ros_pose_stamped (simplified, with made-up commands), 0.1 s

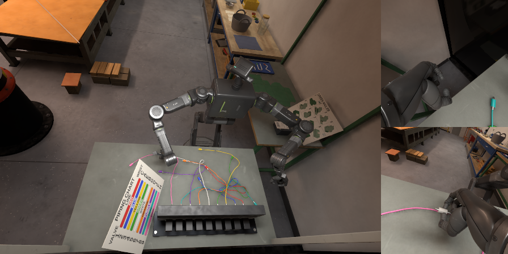R 302 -472 870, -6 -35 -93, -99 16 0, 1, tips 18 34 107, 20 56 110, 6 43 66, -10 41 59, -21 40 53. L 545 305 963, 31 -20 -93, -25 -96 12, 14, tips 17 -27 106, 17 -68 108, 6 -44 74, -10 -41 66, -21 -39 60. Base. Camera 862 -453 2057, -56 14 -81, 3 99 15
right_pose: {position: {x: 0.3025, y: -0.4723, z: 0.8698}, orientation: {x: 0.637, y: -0.750, z: 0.118, w: 0.138}}
right_gripper: {position: 0.0013}
right_thumb: {thumb_x: 0.0176, thumb_y: 0.0336, thumb_z: 0.1065}
right_index: {index_x: 0.0197, index_y: 0.0563, index_z: 0.1098}
right_middle: {middle_x: 0.0062, middle_y: 0.0434, middle_z: 0.0661}
right_ring: {ring_x: -0.0099, ring_y: 0.0409, ring_z: 0.0587}
right_little: {little_x: -0.0213, little_y: 0.0398, little_z: 0.0534}
left_pose: {position: {x: 0.5454, y: 0.3049, z: 0.9635}, orientation: {x: 0.976, y: -0.115, z: 0.167, w: 0.080}}
left_gripper: {position: 0.0141}
left_thumb: {thumb_x: 0.0175, thumb_y: -0.0266, thumb_z: 0.1060}
left_index: {index_x: 0.0174, index_y: -0.0676, index_z: 0.1078}
left_middle: {middle_x: 0.0060, middle_y: -0.0437, middle_z: 0.0740}
left_ring: {ring_x: -0.0099, ring_y: -0.0406, ring_z: 0.0657}
left_little: {little_x: -0.0210, little_y: -0.0393, little_z: 0.0595}
base: {forward: 0.0000, left: 0.0000, turn_left: 0.000}

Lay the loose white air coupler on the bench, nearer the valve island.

right_pose: {position: {x: 0.3025, y: -0.4720, z: 0.8795}, orientation: {x: 0.636, y: -0.750, z: 0.117, w: 0.139}}
right_gripper: {position: 0.0000}
right_thumb: {thumb_x: 0.0182, thumb_y: 0.0399, thumb_z: 0.1033}
right_index: {index_x: 0.0204, index_y: 0.0451, index_z: 0.1038}
right_middle: {middle_x: 0.0062, middle_y: 0.0434, middle_z: 0.0641}
right_ring: {ring_x: -0.0100, ring_y: 0.0414, ring_z: 0.0570}
right_little: {little_x: -0.0213, little_y: 0.0407, little_z: 0.0518}
left_pose: {position: {x: 0.5452, y: 0.3050, z: 0.9635}, orientation: {x: 0.976, y: -0.115, z: 0.167, w: 0.081}}
left_gripper: {position: 0.0145}
left_thumb: {thumb_x: 0.0173, thumb_y: -0.0263, thumb_z: 0.1058}
left_index: {index_x: 0.0172, index_y: -0.0681, index_z: 0.1078}
left_middle: {middle_x: 0.0058, middle_y: -0.0439, middle_z: 0.0735}
left_ring: {ring_x: -0.0100, ring_y: -0.0405, ring_z: 0.0649}
left_little: {little_x: -0.0214, little_y: -0.0393, little_z: 0.0589}
base: {forward: 0.0000, left: -0.0001, turn_left: 0.000}
